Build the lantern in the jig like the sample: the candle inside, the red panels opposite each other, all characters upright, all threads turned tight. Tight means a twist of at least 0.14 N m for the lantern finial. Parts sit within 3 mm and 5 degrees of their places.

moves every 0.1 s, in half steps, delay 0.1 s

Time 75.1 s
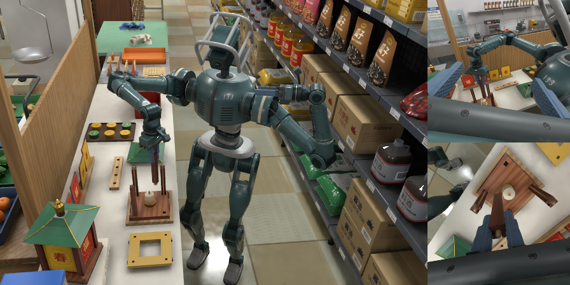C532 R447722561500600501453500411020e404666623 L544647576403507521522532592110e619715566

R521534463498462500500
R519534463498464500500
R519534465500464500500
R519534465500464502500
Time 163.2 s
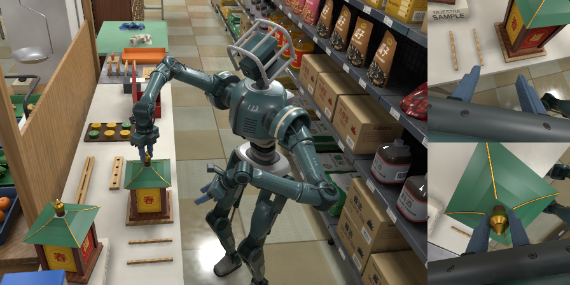C532 R440717558499600502560499580029e457650630 L493729517433571522531500595058e602710501

R500502500500536500500
R500502500500536500500
R500502500500536500500
R500502500500534500500
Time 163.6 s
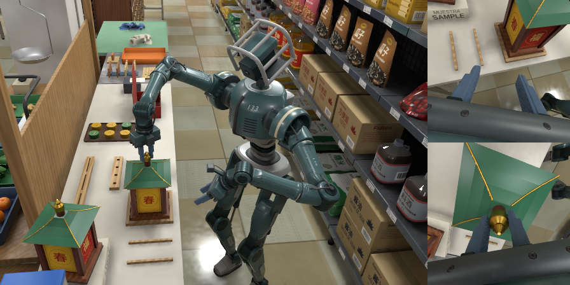C532 R440717558499600502579500561029e457650630 L493729517433571522531500595058e602710501

R500502500500522500500
hold
hold
R500502498500498500510
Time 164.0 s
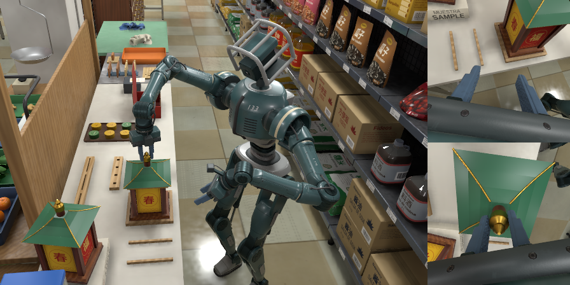C532 R440717558499600502589500546029e457649630 L493729517433571522531500595058e602710501

R500502498500498500509
R500502500
hold
hold
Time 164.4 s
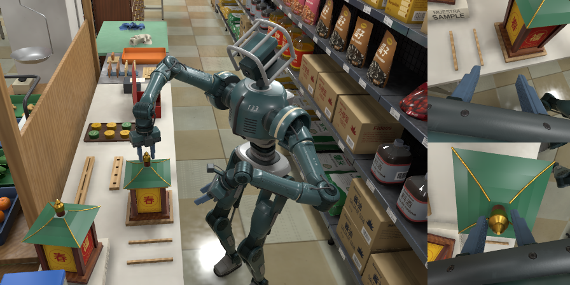C532 R440718558499600502588500547038e457649630 L493729517433571522531500595058e602710501

R500500500
R500500498500494500500
R500500498500458500500
R500500500500418500500
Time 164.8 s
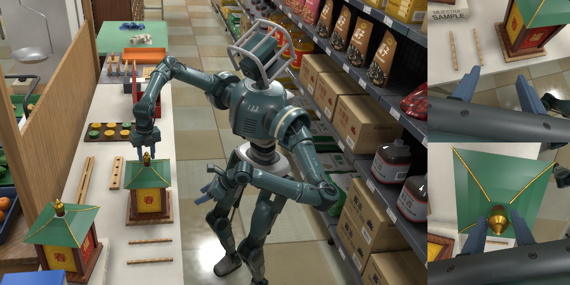C532 R440718558499600502587500549038e457650630 L493729517433571522531500595058e602710501

R500500500500400498500
R502500500500396498500
R502500500500396500500
R500502500500396500500
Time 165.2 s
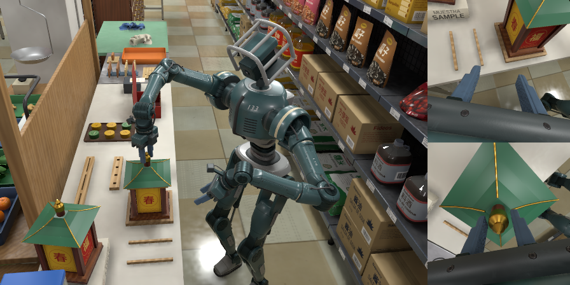C532 R441718558500600502537498593038e454653631 L493729517433571522531500595058e602710501

R500500500500398500500
R500500500500396500500
R500500500500396500500e494510501
R500500500500398498500
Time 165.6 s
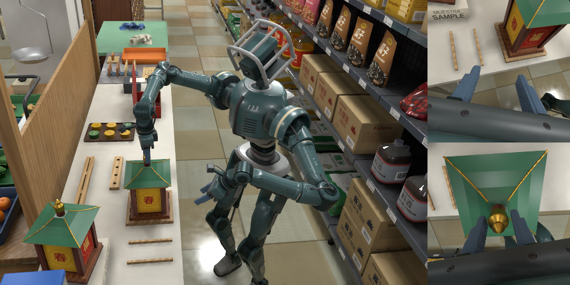C532 R441718558499600502460498592038e452657632 L493729517433571522531500595058e602710501

R500500500500398498500
R498500500500400500500
R500502500500424500500
R500500500500452500500
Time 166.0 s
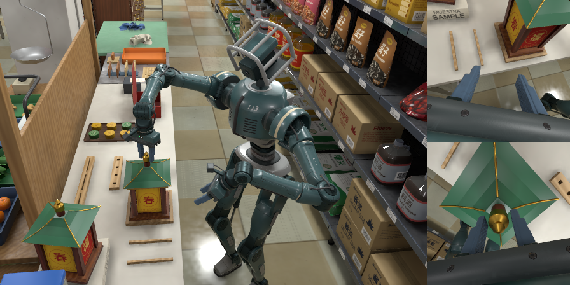C532 R440718558499600502407499538038e450660632 L493729517433571522531500595058e602710501

R500500500500464500500
R500500500500466500500
R500500500500466498500
R500500500500466498500
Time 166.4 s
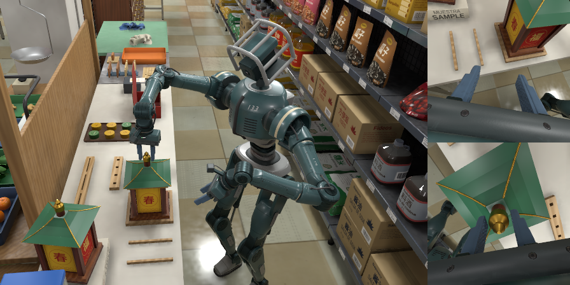C532 R440718558499600502400499506038e450661632 L493729517433571522531500595058e602710501

R500500500500468500500e502496500
R500500500500468500500
R502500500500466500500
R500502500500466500500
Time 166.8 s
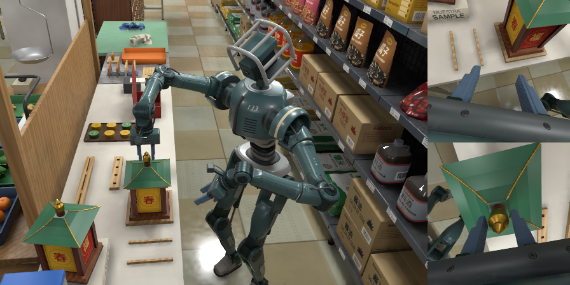C532 R440718558500600502402500481038e450661632 L493729517433571522531500595058e602710501

R500500500500466500500
R500500500500462500500
R500500500500438500500
R500500500500412500500
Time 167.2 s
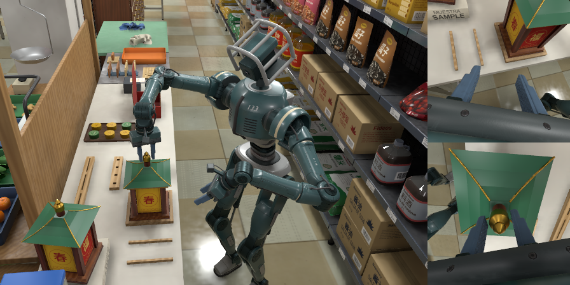C532 R441718558499600502411500454038e449662632 L493729517433571522531500595058e602710501

R500500500500400498500
R500500500500398498500
R500500500500396500500
R500500500500396500500e498506500
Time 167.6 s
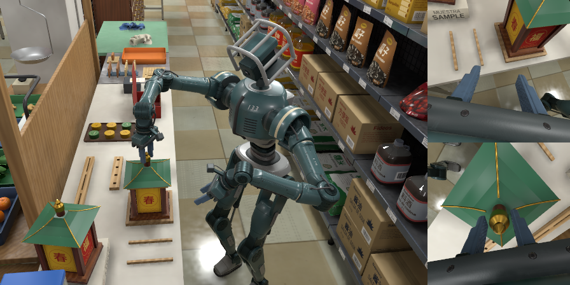C532 R441718558500600502463501407038e448665632 L493729517433571522531500595058e602710501

R500500500500396498500
R500500500500396498500
R500500500500398500500
R500500500500404500500
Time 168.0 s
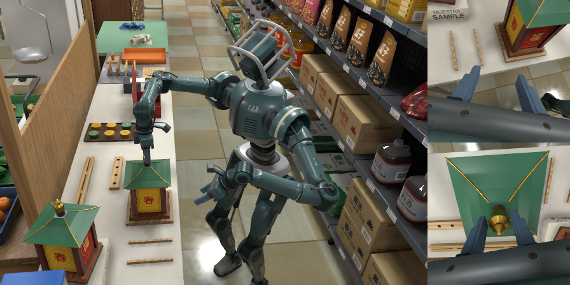C532 R441718558500600502540502408038e448667632 L493729517433571522531500595058e602710501

R500500500500440500500
R500500500500480500500
hold
R500500500500500500487
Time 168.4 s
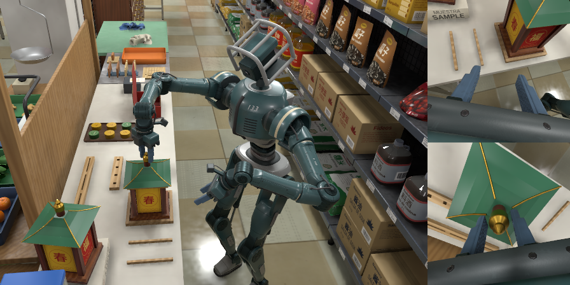C532 R441718558499600502576502436038e447668632 L493729517433571522531500595058e602710501

hold
hold
hold
R500500500500508500500
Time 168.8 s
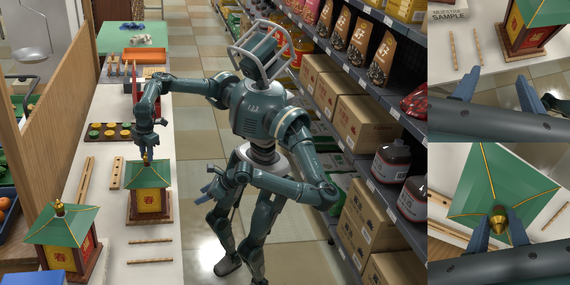C532 R441718558499600502577502436029e447668632 L493729517433571522531500595058e602710501

R500500500500544500494e502492500
R500500500500584500500
R500500500500602500500
R500500500500608500500
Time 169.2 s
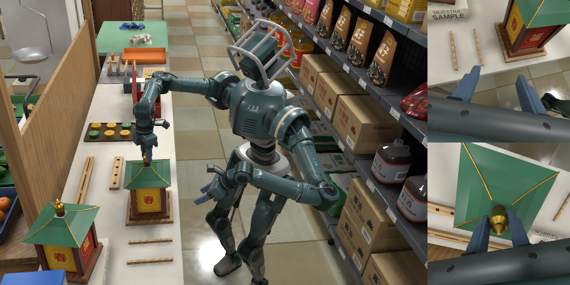C532 R441718558500600502552502415029e448667632 L493729517433571522531500595058e602710501

R500500500500608502500e504486501
R500500500500606502500
R500500500500606500500
R500500500500606500500
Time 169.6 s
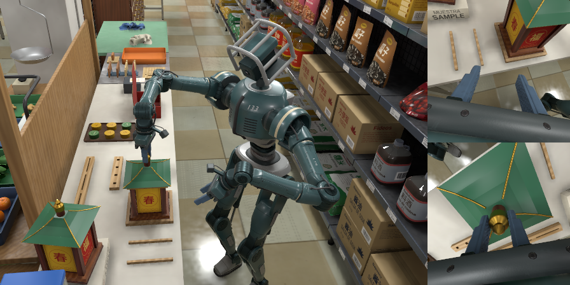C532 R441718558499600502474501404029e448665632 L493729517433571522531500595058e602710501

R500500502500606500500
R500500502500606500500e506484499
R500500500500606502500
R500500500500606502500
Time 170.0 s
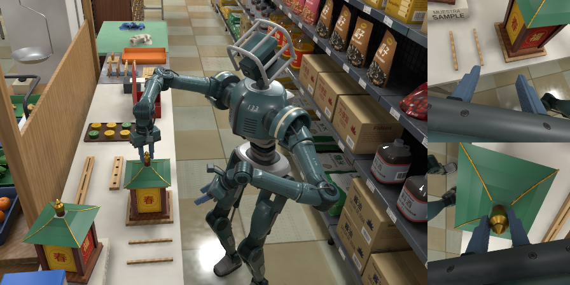C532 R441718558500600501412500452029e449663632 L493729517433571522531500595058e602711501

R500500500500606500500
R500500500500602500500
R500500500500576500500
R500500500500550500500
